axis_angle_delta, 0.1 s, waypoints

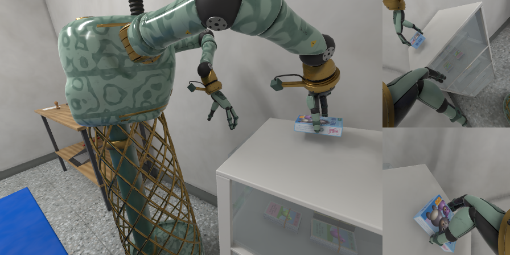R 498 -274 264, 13 -13 -98, 71 71 0, 62, tips 13 2 105, 18 76 105, 3 77 105. L 298 -53 214, -12 12 -98, -69 70 17, 81, tips 13 10 103, 18 -89 104, 3 -90 105. Camera 139 -664 446, 7 93 -36, 99 -11 -9

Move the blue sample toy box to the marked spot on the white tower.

right position: -2.6 -1.2 -0.1; rotation: 0.43 0.67 -0.60 0.8; gripper: 4.8; thumb: 0.1 1.9 -0.1; index: -0.1 -1.2 0.0; middle: 0.0 -0.6 -0.1
left position: 0.0 0.0 0.0; rotation: 0.88 -0.33 0.35 0.1; thumb: 0.0 0.0 0.0; middle: 0.0 -0.1 0.0
